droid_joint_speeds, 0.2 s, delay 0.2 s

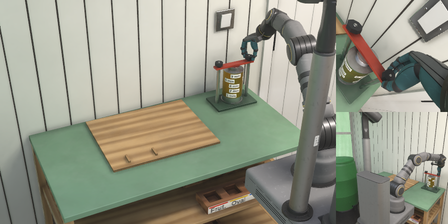R joints 9 38 -14 63 35 52 -46, 634 -109 194, -1 0 -100, 97 23 -1, 25, tips 12 20 104, 18 58 105, 4 58 105. Torso joints 575. Base. Camera -918 964 1096, 77 -36 -53, -42 -91 -1

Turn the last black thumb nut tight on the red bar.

[-0.95, 0.66, -1.33, -0.44, -0.44, 0.66, 2.60, 0.88, 0.005, -0.001, 0.000, 0.000, 0.000, 0.000, 0.000, 0.000, 0.000, -0.005, 0.000, 0.000, 0.00]
